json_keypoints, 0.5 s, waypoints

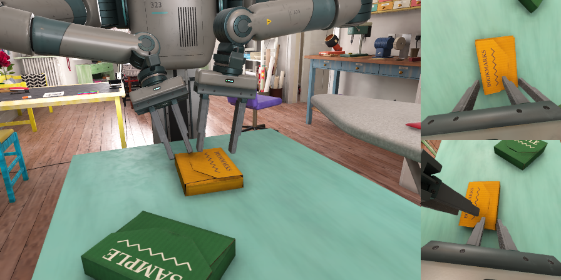R 546 -44 38, 45 24 -86, 4 -97 -25, 33. L 569 39 50, 1 -18 -98, 5 -98 18, 66. Base. Camera 1181 -84 280, -93 17 -33, 19 98 -4
{"right": {"points": [492.3, -72.2, 141.3, 545.3, -18.0, 44.6, 547.2, -69.2, 31.4]}, "left": {"points": [567.8, 59.9, 168.1, 571.0, -3.5, 57.5, 567.1, 81.2, 42.4]}, "base": [0.0, 0.0, 0.000]}

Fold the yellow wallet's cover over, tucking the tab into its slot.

{"right": {"points": [484.4, -71.5, 161.0, 532.7, -20.2, 60.4, 534.6, -71.5, 48.9]}, "left": {"points": [595.6, 53.1, 183.7, 597.1, -8.6, 72.1, 593.0, 76.3, 58.4]}}
